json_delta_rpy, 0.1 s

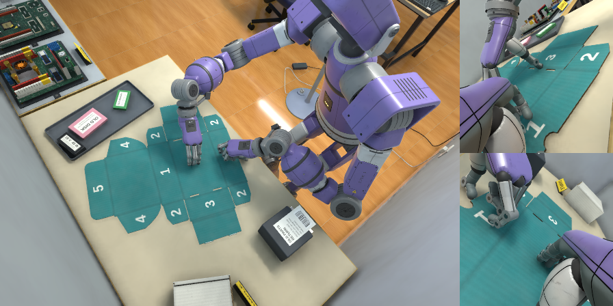R 510 -55 14, 11 3 -99, 4 100 3, 96, tips 15 -13 123, 21 106 124, 4 107 125, -13 107 122. L 384 14 2, 15 -9 -98, -86 48 -18, 30, tips 17 -16 107, 16 -77 107, 6 -44 74, -10 -40 66. Base. Camera 667 467 960, -26 -42 -87, -93 35 10

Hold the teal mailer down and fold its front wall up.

{"right": {"grip": 0.92}, "left": {"position": {"x": 0.3, "y": -0.1, "z": 0.2}, "rotation": {"roll": 0.1, "pitch": 0.2, "yaw": 0.0}, "grip": 0.30}}
